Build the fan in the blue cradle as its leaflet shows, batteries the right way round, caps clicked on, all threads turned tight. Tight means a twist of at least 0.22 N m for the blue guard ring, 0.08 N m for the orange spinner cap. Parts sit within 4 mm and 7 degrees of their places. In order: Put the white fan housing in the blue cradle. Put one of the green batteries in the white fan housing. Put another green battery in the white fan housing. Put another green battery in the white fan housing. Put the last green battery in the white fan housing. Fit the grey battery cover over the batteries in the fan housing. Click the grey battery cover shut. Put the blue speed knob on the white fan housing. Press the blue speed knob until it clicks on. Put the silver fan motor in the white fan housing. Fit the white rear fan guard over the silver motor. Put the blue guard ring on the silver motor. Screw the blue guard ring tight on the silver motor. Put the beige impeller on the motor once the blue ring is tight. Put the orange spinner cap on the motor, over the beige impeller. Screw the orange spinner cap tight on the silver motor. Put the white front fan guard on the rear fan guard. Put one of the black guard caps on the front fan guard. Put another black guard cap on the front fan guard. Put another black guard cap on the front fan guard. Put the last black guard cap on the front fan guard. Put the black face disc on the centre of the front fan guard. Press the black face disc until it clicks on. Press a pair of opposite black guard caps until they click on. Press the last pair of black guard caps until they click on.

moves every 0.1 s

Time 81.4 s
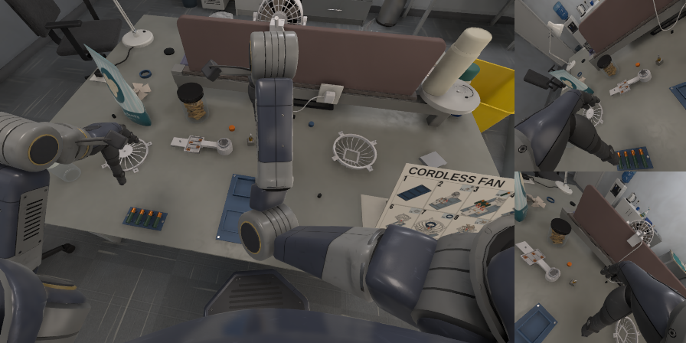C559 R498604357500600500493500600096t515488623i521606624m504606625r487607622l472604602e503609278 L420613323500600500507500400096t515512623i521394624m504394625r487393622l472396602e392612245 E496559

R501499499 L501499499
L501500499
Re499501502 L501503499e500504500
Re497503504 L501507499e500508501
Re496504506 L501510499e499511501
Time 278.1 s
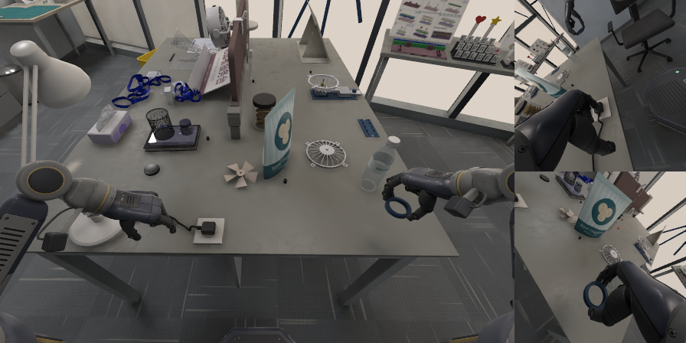C548 R584616323500600500458500591048t515515624i524579626m507578625r489543556l478542551e605615243 L437626310500600499402499478045t515496625i515415626m506457575r490460566l479461559e383605244 E500548

L529501544501487500500t500494499i500511500e504497541
L529503544501487500500t500491500i500505500e507497541
Rt503519496 L529505544501487500500t500490500i500505500e509498539
L528508544502488500500t500490500i500503500e512498538
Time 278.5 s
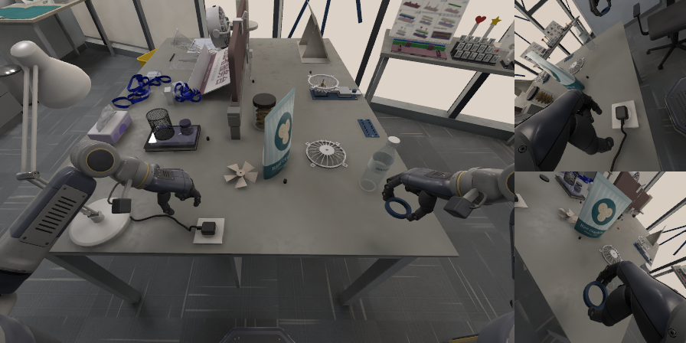C548 R584616323500600500458500591048t515515624i524579626m507578625r489543556l478542551e604615243 L451628332500600499409499458031t515487625i515424626m506457574r490460566l479461559e385603262 E500548

L528510544502488500500t500500499i500505499e515498536
Rt501521496i498490498 L528510544501487500500t501487498i502518496m500500498r500500498l500500499e518497536
Ri498489498m500490498 L528511544501487500500t500496500i500501500m500499500r500500501l500500501e520497535
L528512543501487500500t501486498i501511498m500500499r500500499l500500499e522497534
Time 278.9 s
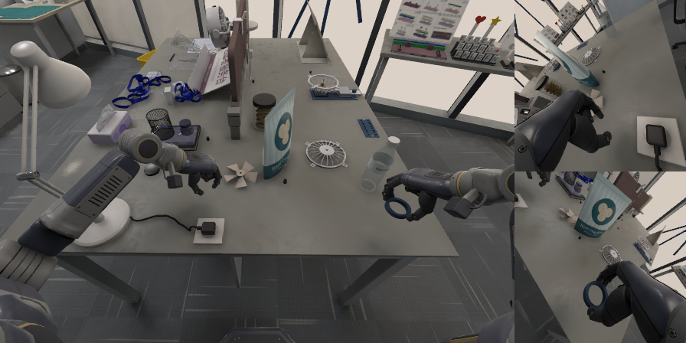C548 R584616323500600500458500591048t516516624i523579625m507578625r489543556l478542551e604615242 L463633351500600499418499442018t516478624i516433624m506456574r490460566l478461559e393601279 E500548

Rt501522496 L527512543501487500500t499502501i498491502m500500501r500500501l501500501e525496533
Rm500489498 L527513543502488500500i499494501e527495531
L527515542502488500500e530496529
L526517541501488500500e533496528
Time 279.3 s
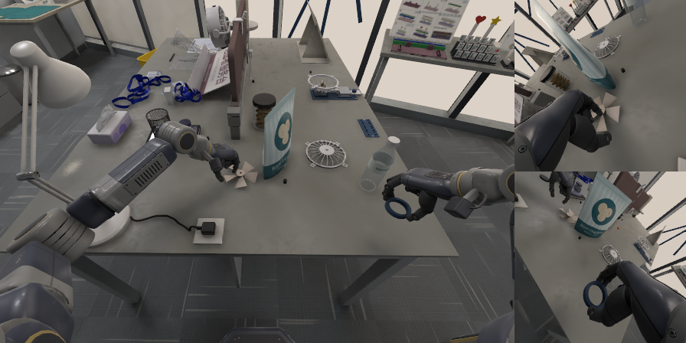C548 R584616323500600500458500591048t516516624i523579625m507578626r489543556l478542551e604615242 L475640370500600499430499428023t515479625i515427626m506457574r490460566l479461560e405599292 E500548

L523515536501489500500e531495524
L519512530502491500500e527495519
L513508521502494500500
Rt500521497i499490499m500490498 L507505513501496500500
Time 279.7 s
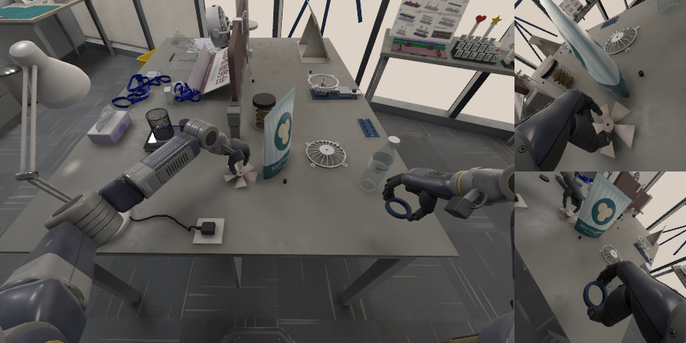C548 R584616322500600500458500591048t516516624i523579625m507578626r489543556l478542551e604615242 L482645382500600500439499421023t515480625i515427626m506457574r490460566l479461560e416597301 E500548

L503502506
hold
L499499500
Rt500519497m500491498
Rt500518497i499491499
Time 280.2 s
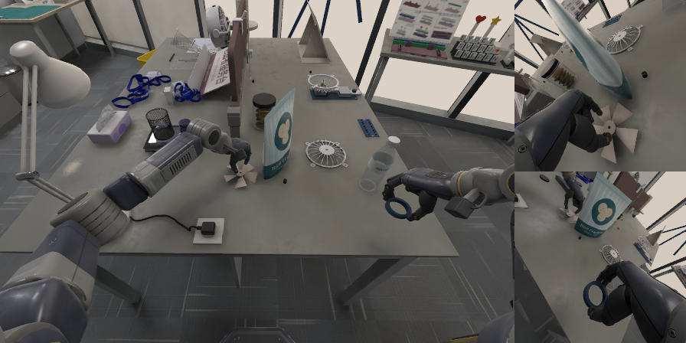C548 R584616323500600500458500591048t515516625i523579625m507578626r489543556l478542551e604615242 L483645383500600500440500420023t515480625i515427626m506457574r490460566l479461560e418597302 E500548

hold
Rt501517497
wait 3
Rt501519497
L498499499
hold
hold
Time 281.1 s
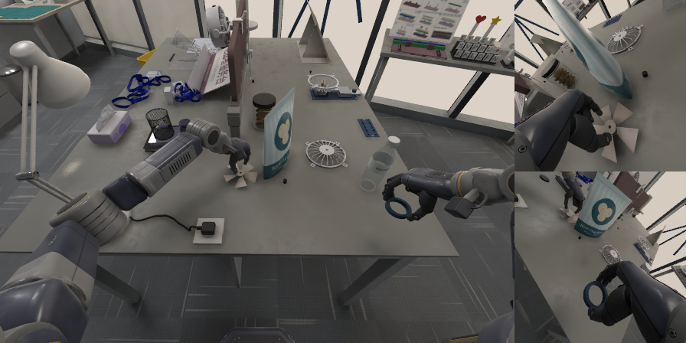C548 R584616323500600500458500591048t515516625i523579625m507578626r489543556l478542551e604615242 L483645383500600500440500420023t515480625i515427626m506457574r490460566l479461560e418597302 E500548

hold
L500509498
L501517497
L501518498
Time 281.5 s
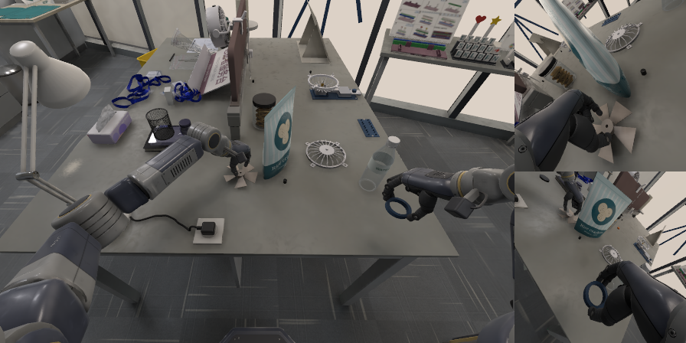C548 R584616323500600500458500591048t515516625i523579625m507578626r489543556l478542551e604615242 L483649383500600500439500420023t515480625i515427626m506457574r490460566l479461560e419599301 E500548

L500514499
L499510499
L499506499
L499505498
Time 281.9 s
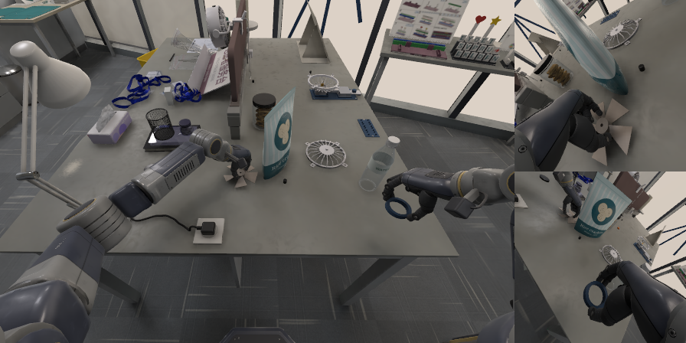C548 R584616323500600500458500591048t515516625i523579625m507578626r489543556l478542551e604615243 L483653383500600501439501420023t515480625i515427625m506457574r490460566l479461560e420600301 E500548

hold
hold
Lt500494500i500504500
Lt500493500i500510500
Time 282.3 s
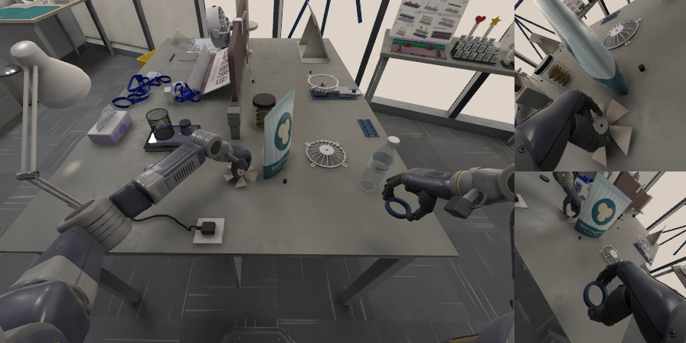C548 R584616323500600500458500591048t515516625i523579625m507578626r489543556l478542551e604615243 L483653383500600501439501420020t515477625i515428625m506457574r490460566l479461560e420601301 E500548

Lt500493500
Lt500499500i500506500
Lt500497499
Lt501492498i502508498m500500499r500500499l500500499
Lt501488497i502513497m500500497r500500497l500500498
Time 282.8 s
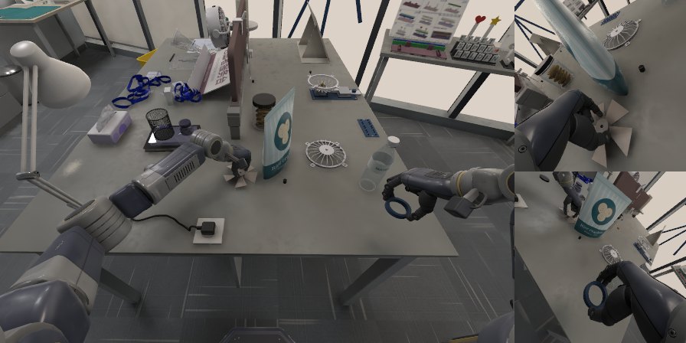C548 R584616323500600500458500591048t515516625i523579625m507578626r489543556l478542551e604615243 L483653383500600501439501420014t515473624i515433625m506457573r490460566l479461559e420601301 E500548

Rt502519496 Lt501486497i502515496l501500497
Lt501491498i501509498m500500497r500500497
Lt501490498i501509498m500500497r500500497l501499497
L498499498i501510497m500500497
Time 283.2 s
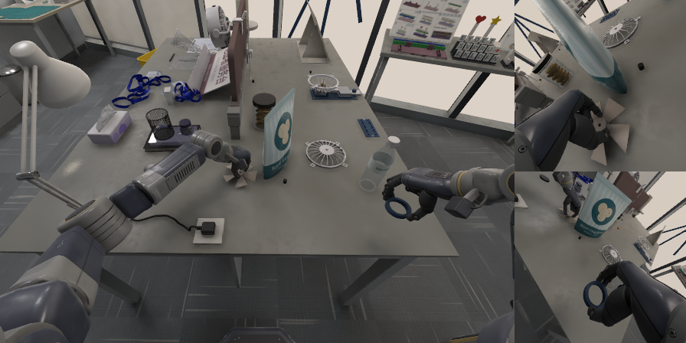C548 R584616323500600500458500591048t516516624i523579625m507578626r489543556l478542551e604615242 L483654383500600500439500420011t515472624i515435625m506457569r490460562l479461556e420601300 E500548

Rt501520496i499490499m499490497 L495492496m500500497r500500497l500500498
L492484492t501492498i501508498m500500497r500500497l500500498
L487478485500502500500t501493498i501506498m500500497l500500498e481496493
Rt501521496m500489497 L483477478500505500500m500500497r500499497l500499498e476497489
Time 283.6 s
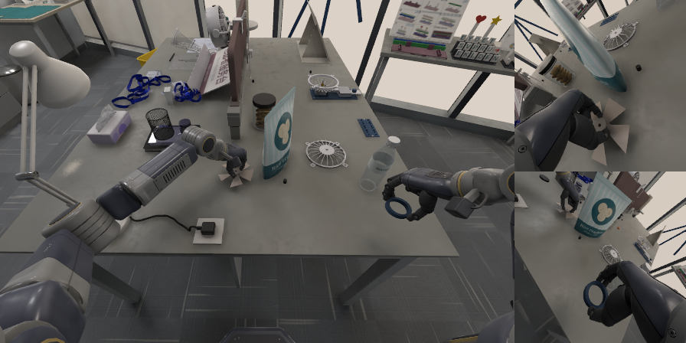C548 R584616322500600500458500591048t516516624i523579625m506578625r489543556l478542551e604615242 L480648379499600500439500421011t515472624i515435625m506457566r490460559l479460553e415600298 E500548

Rt501522496i499489499 L480478474500506499500e474499485
L479479471500506499500t500492498i501508498m500499498l500499499
L479479469499507500500t501491498i502510498r500499499l500499499
L479481467499507500500t501490498
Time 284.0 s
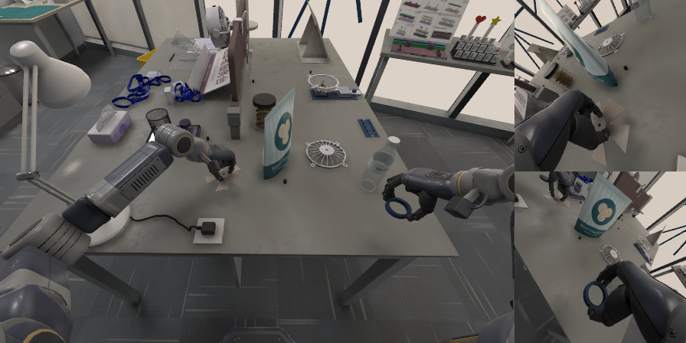C548 R584616323500600500458500591048t516516624i523579626m506578625r489543556l478542551e604615242 L470638366500600501431500428012t515472624i516435625m506456563r490459557l478459552e403601290 E500548

L478484466499508500500m500499499r500499499l500499499
Rt501521496 L478487465500509500500r499499499
L478489464500509500500e480501475
L478491463499509500500
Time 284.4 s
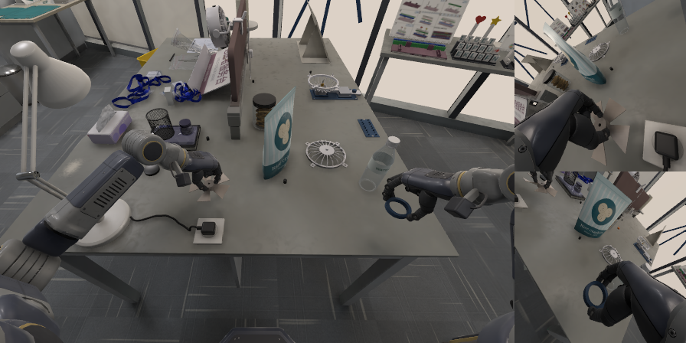C548 R584616323500600500458500591048t516516624i523579626m506578625r489543556l478542551e604615242 L461633351500600501422501437012t515472624i516435625m506455563r490458556l478458551e394602279 E500548

L478492463499509500500
L479493463499509500500
L478493463499510500500
Rt500520497i499490499m500490498 L478492463499510500500e487500470
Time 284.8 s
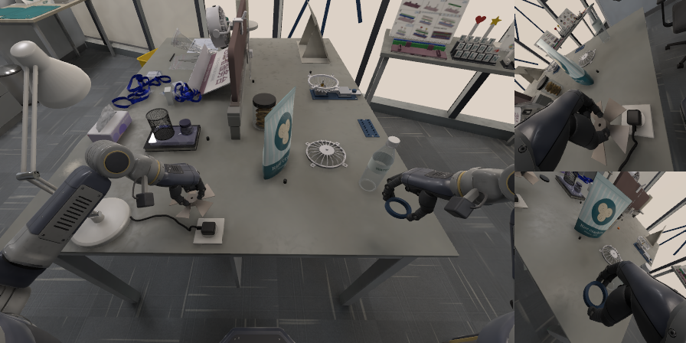C548 R584616323500600500458500591048t516516624i523579626m506578625r489543556l478542551e604615243 L451630335500600501414501448012t515472624i516435625m506455563r489458556l478458551e388605265 E500548

L478492463499509500500e488499470
L478493463499509500500e491500469
L479493463499510500500
L478492463500510500500
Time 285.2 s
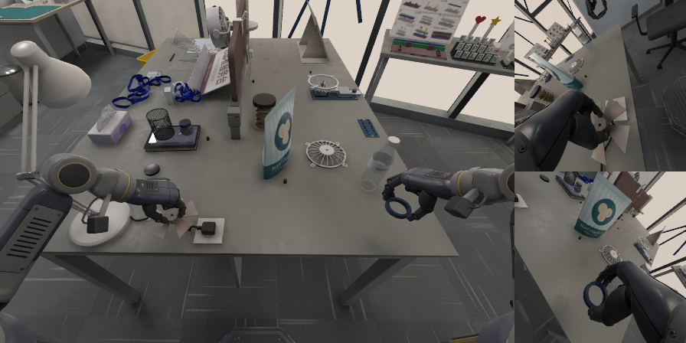C548 R584616323500600500458500591048t515516624i523579626m506578625r489543556l478542551e604615243 L442626319500600501408500461012t515471624i516435625m506455563r489458556l478458551e384605251 E500548

Rt501519497i499491499m501491498 L478492463500509500500
L478492463499509500500
L479492463499509500500e498496470
Rt501518497m500491498 L479493464499509500500e498495470
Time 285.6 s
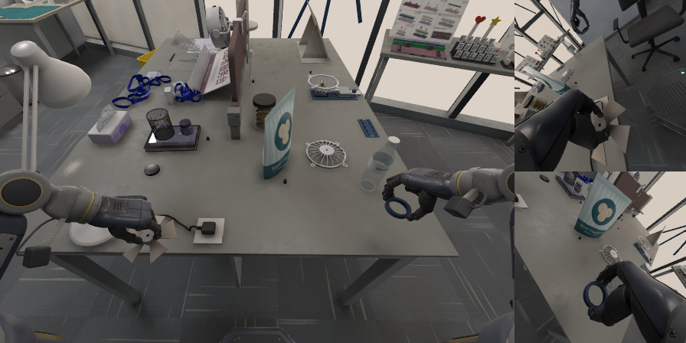C548 R584616323500600500458500591048t515516624i523579626m507578625r489543556l478542551e604615243 L433623304500600501404501473012t515471624i516435625m506455563r489458556l478458551e383605237 E500548

L481494468499508500500
L485494474499507500500
L489496482500505500500
L493498488500503500500
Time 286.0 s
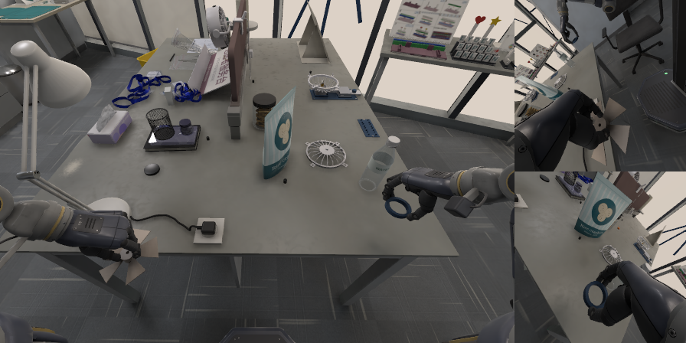C548 R584616323500600500458500591048t515515624i523579626m506578625r489543556l478542551e605615243 L427621294500600501402501481012t515471624i516435625m506455563r489458556l478458551e384605227 E500548

L497499494
L499499498499501501500t502490497i500510497r500499500
hold
hold
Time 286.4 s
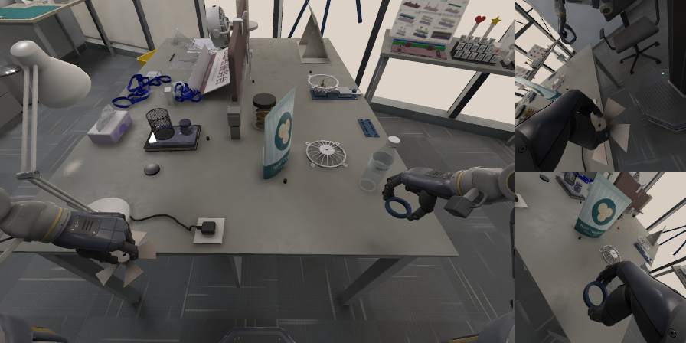C548 R584616323500600500458500591048t515515624i523579626m506578625r489543556l478542551e605615243 L427621293500600500402500483012t516471624i515435625m506455563r490457556l478458551e384604227 E500548

R486498484500486500500
R472496469500472500500
R467497464500468500500
R467500464500467500500e502498491
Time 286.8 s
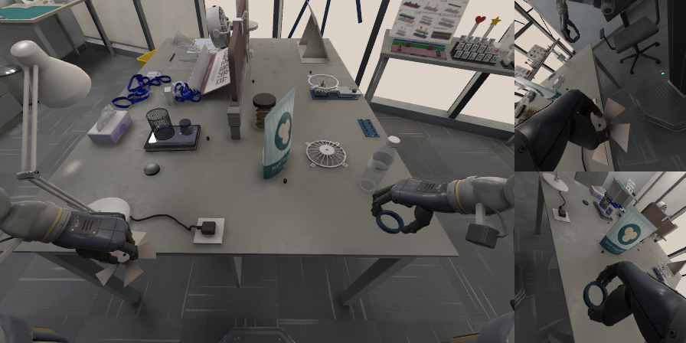C548 R572615311500600501427500569048t515515624i523579626m506578625r489543556l478542551e603616241 L427621293500600500402500483012t516472624i515435625m506455563r490457556l478458551e384604227 E500548

R467506465500467500500e503495487
R468510465499468500500e503495487
R471511469499471501500e504495490
R477510474500477501500e501498494
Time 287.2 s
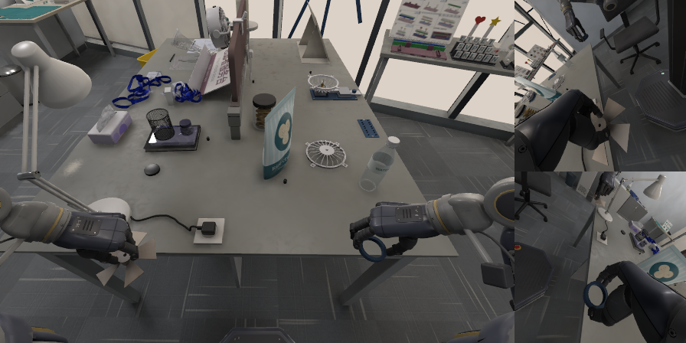C548 R560619298500600500405500530048t515515624i523579626m506578625r489543556l478542551e605614236 L427621293500600500402500483012t516472624i515435625m506455563r490457556l478458551e384604227 E500548

R483507482500484500500e501499497
R489504488499489500500e504496499
Re504496499
R499500497500499501500
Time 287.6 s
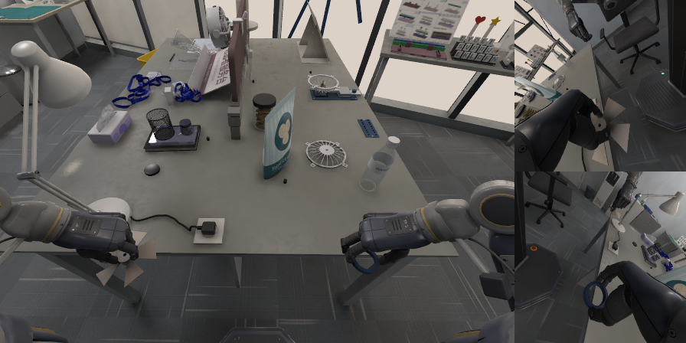C548 R556621293500600500402500517048t515515624i523579626m506578625r489543556l478542551e606613235 L427621293500600500402500483012t516472624i515435625m506455563r490457556l478458551e384604227 E500548

hold
hold
Lt500490498
B497500500
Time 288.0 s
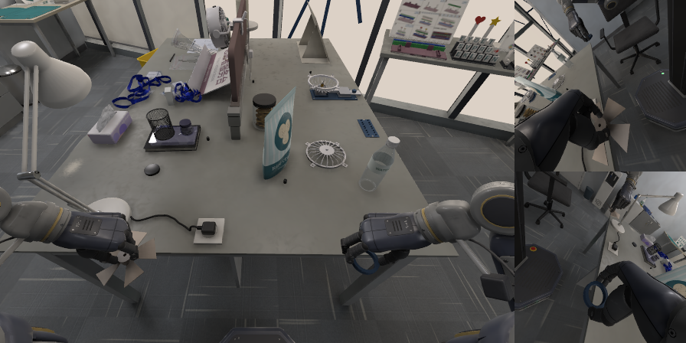C548 R556621293500600500402500517048t515515624i523579626m506578625r489543556l478542551e606613235 L427621293500600500402500483012t516472624i515435625m506455563r490457556l478458551e384604227 E500548

B491499500
B485497500
B479496499
B473496499
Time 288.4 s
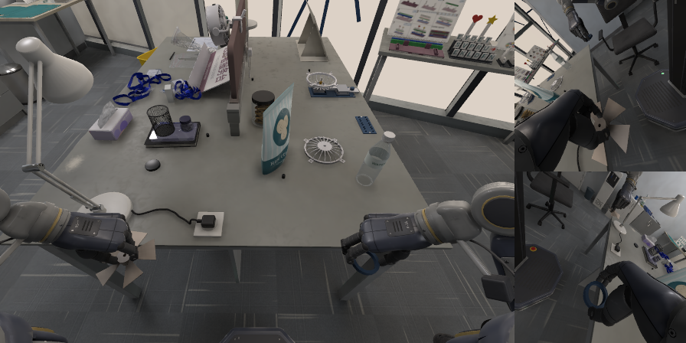C548 R556621293500600500402500517048t515515624i523579626m506578625r489543556l478542551e605613235 L427621293500600500402500483012t515472624i515435625m506455563r490457556l478458551e384604227 E500548

B467495499
B462494500
B457493500
B453492499
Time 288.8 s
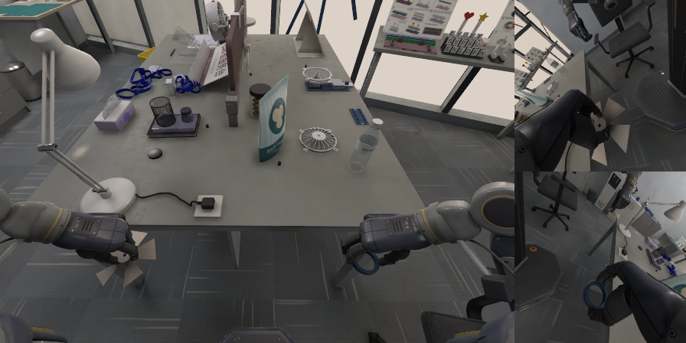C548 R556621293500600500402500518048t515515624i523579626m506578625r489543556l478542551e606613234 L427621293500600500402500483012t515472624i515435625m506455563r490457556l478458551e384604226 E500548

B448491498
B444491499
B440490499
B437489499
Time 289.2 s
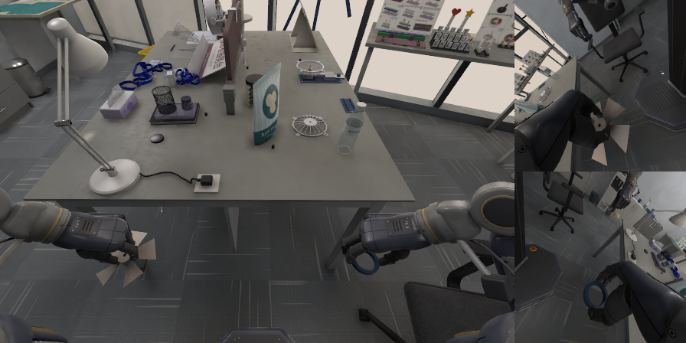C548 R556621293500600500402500518048t515515624i523579626m506578625r489543556l478542551e605613234 L427621293500600500402500483012t515472624i515435625m506455563r490457556l478458551e384604226 E500548

B434489499
B432489499
B430489498
B429489498
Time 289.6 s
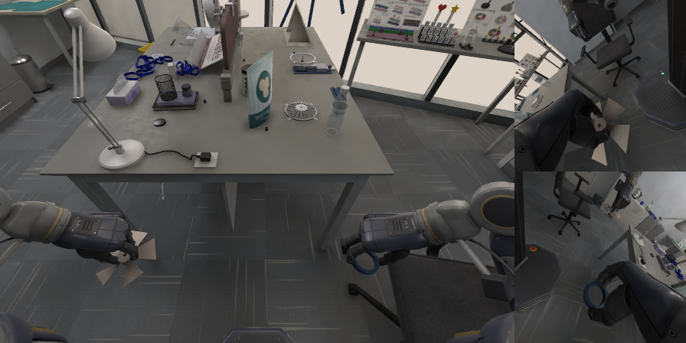C548 R556621293500600500402500518048t515515624i523579626m506578625r489543556l478542551e605613234 L427621293500600500402500483012t515472624i515435625m506455563r490457556l478458551e384604227 E500548

B428488499
B428488499
B429488499
Rt502519497 B430489499
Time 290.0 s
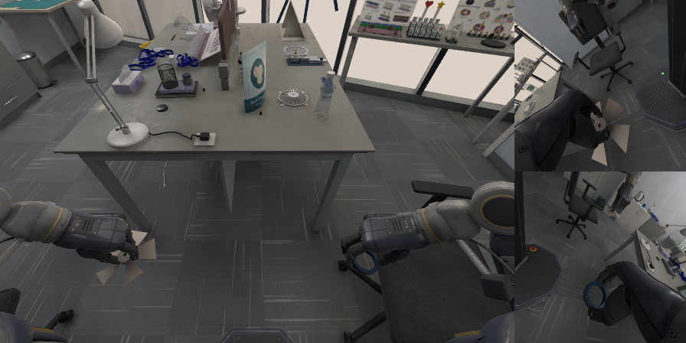C548 R556621293500600500402500518048t515515624i523579626m506578625r489543556l478542551e605613239 L427621293500600500402500483012t515472624i515435625m506455563r490457556l478458551e383604231 E500548

B431489499
Lt500489497i502509498 B433489498
B435489498
B438490499
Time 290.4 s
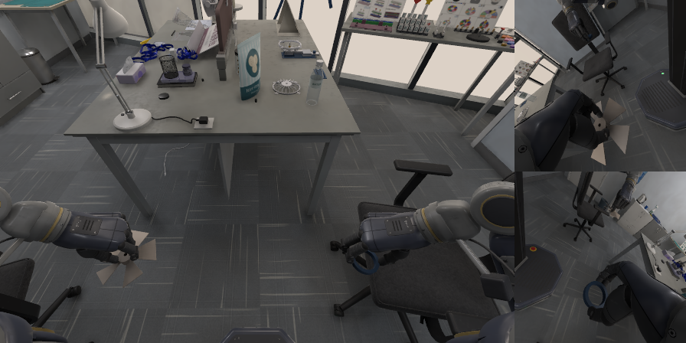C548 R556621293500600500402500518048t516515624i523579626m506578625r489543556l478542551e605613238 L427621293500600500402500483012t514471624i516435625m506455563r490457556l478458551e383604231 E500548

B442491499
Lt501492498i501508498 B446491499
Lt501495499i500505499 B450492499
Lt501497499i500504499m500501502r500501501l501501501 B455493499
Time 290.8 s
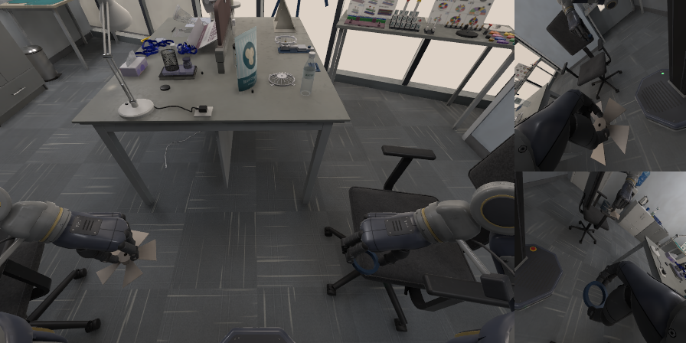C548 R556621293500600500402500518048t516515624i523579626m506578625r489543556l478542551e605613238 L427621293500600500402500483012t515471624i516434625m506455563r490457556l478458551e384604230 E500548

Lm500501503r500501502l501501502 B460493499
Lm500501503 B465494500
L500500500m500500502r500500502l500500502 B470495500
B476496499
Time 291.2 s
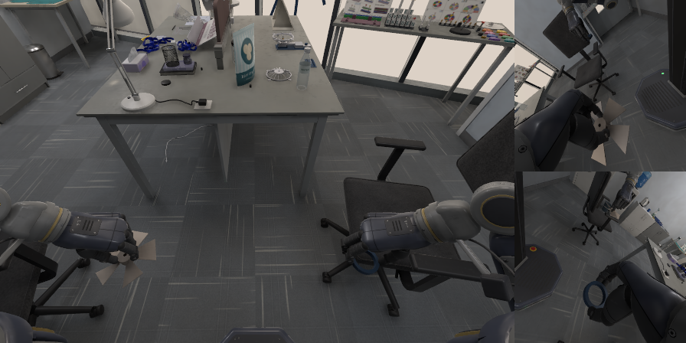C548 R556621293500600500402500518048t516515624i523579626m506578625r489543556l478542551e605613236 L426621293500600500402500483012t515472624i515434625m506456566r490458559l478459553e384604229 E500548

B483497499
B489498500
B494499500
B498499500
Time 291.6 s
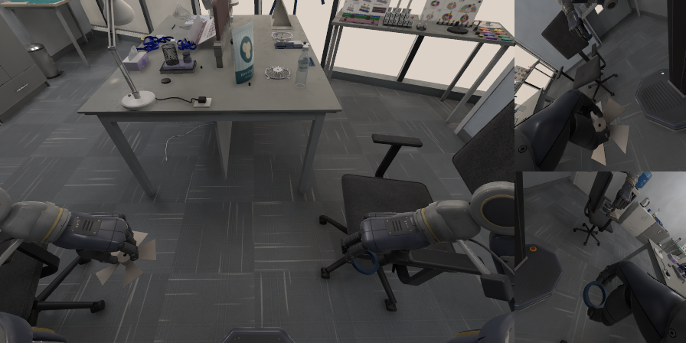C548 R556621293500600500402500518048t516515624i523579626m506578625r489543556l478542551e605613235 L426621293500600500402500483012t515472624i515434625m506456566r490458559l478459554e384604227 E500548

B500496500
B499491501
B498486501
B497482501
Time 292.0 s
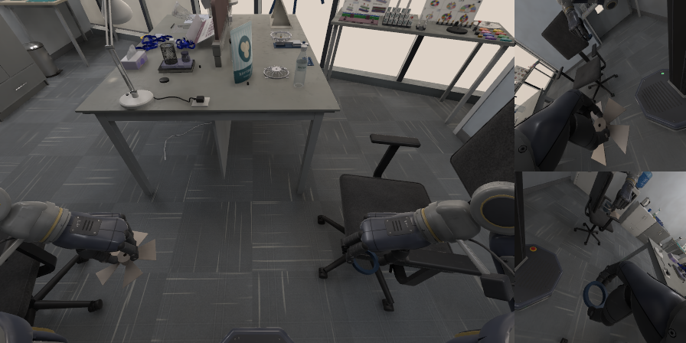C548 R556621293500600500402500518048t516515624i523579626m506578625r489543556l478542551e605613235 L427621293500600500402500483012t515472624i515434625m506456566r490458559l478459554e384604227 E500548

B497478501
B496474501
B496470501
B495466502
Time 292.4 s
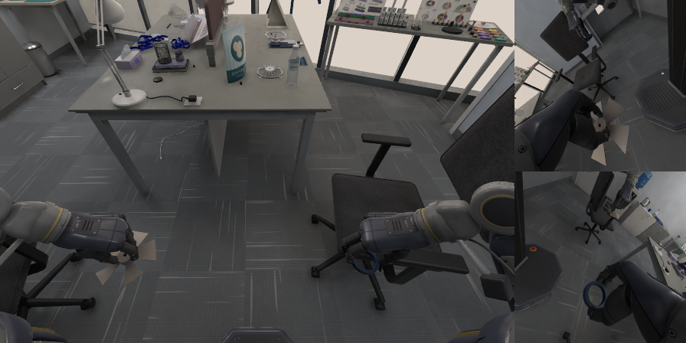C548 R556621293500600500402500518048t516515624i523579626m506578625r489543556l478542551e606613234 L427621293500600500402500483012t515472624i515434625m506456566r490458559l478459554e385604227 E500548

Rt500519497 B494463502
B494459502
B493455502
B493452502
